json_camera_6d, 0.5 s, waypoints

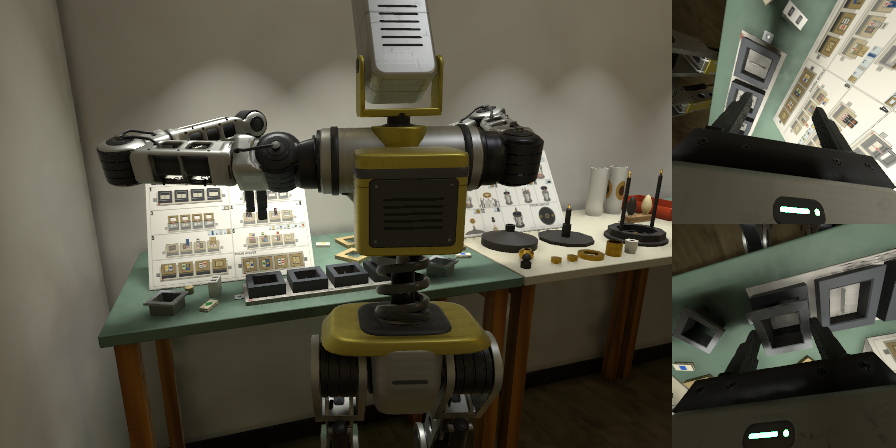R 124 59 1091, 2 97 26, -96 8 -25, 69. L -195 -32 1048, 2 97 26, -47 -22 85, 84. Base. Camera 429, -2 -97 -26
{"right": {"position": [0.124, 0.059, 1.091], "rotation": [0.268, 0.242, -0.933, -0.963, 0.084, -0.255], "gripper": 0.069}, "left": {"position": [-0.195, -0.032, 1.048], "rotation": [-0.882, 0.138, -0.450, -0.471, -0.221, 0.854], "gripper": 0.084}, "base": [0.000, 0.000, 0.000]}

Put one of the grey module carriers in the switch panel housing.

{"right": {"position": [0.124, 0.071, 1.094], "rotation": [0.268, 0.243, -0.932, -0.963, 0.084, -0.255], "gripper": 0.058}, "left": {"position": [-0.195, -0.032, 1.048], "rotation": [-0.882, 0.138, -0.450, -0.471, -0.221, 0.854], "gripper": 0.084}, "base": [0.000, 0.000, 0.000]}
